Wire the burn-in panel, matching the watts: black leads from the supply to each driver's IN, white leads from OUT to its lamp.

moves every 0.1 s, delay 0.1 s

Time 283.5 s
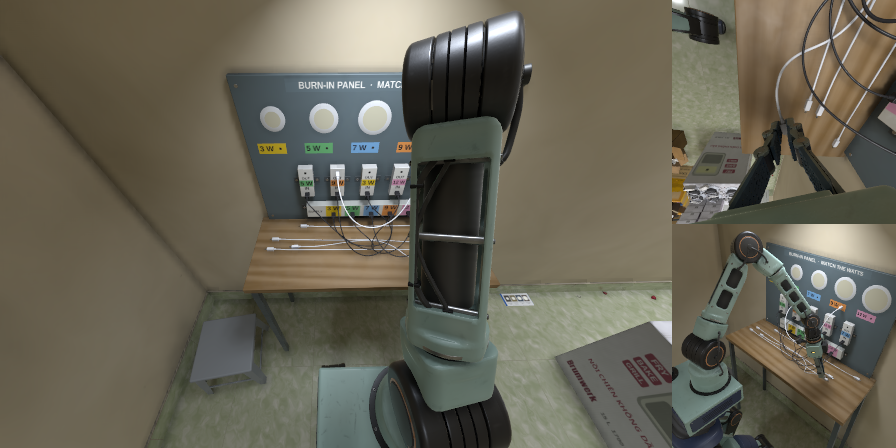C547 R588646362528595514454500589011e528517309

R460477490498484502500
R459475496499483502500
R458474500499483501500
R457473501499483501500
R457473502499483501500
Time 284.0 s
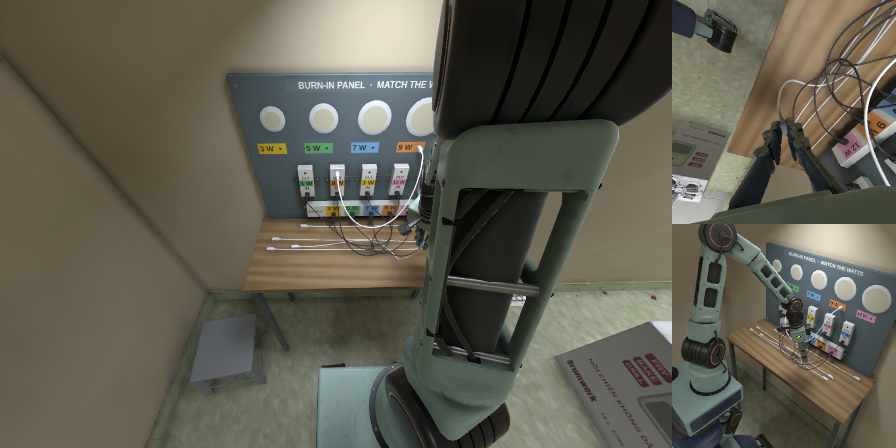C547 R564633358520596520428500569011e526506287

R458473502499482501500
R456472503499482501500
R457472502498483501500
R456472502499482501500
R457473502499482501500
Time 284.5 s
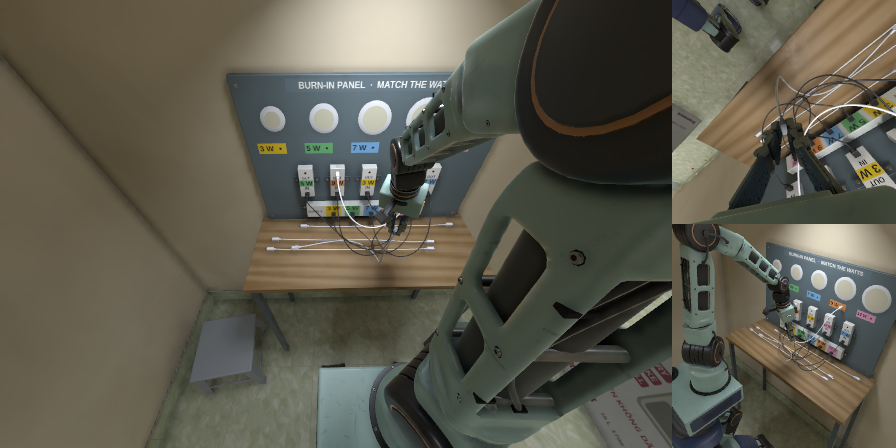C547 R541617359512596524409501541011e530501270

R458474504500484501500
R459474508501486501500
R463475512502489500500
R466476518504493499500
R469478525507498499500
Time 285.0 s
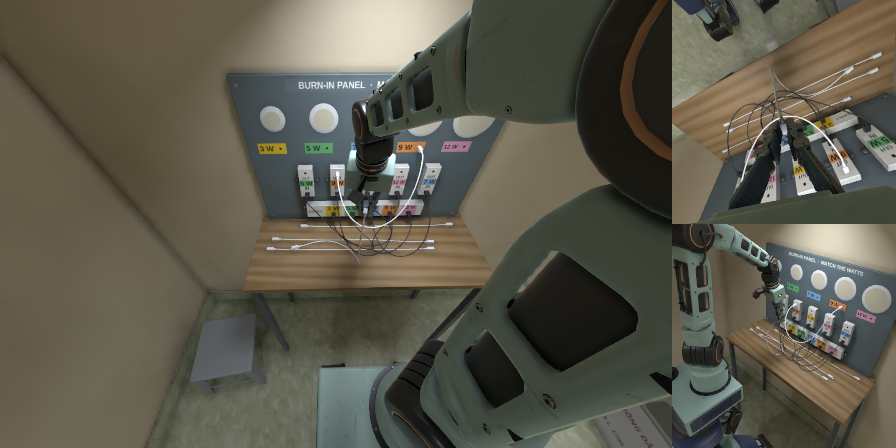C547 R519603363505596528401501516011e533501264

R472479532510502499500
R475481536510504499500
R477482539510504499500
R478484540507502499500e475506518
R480485538504497499500
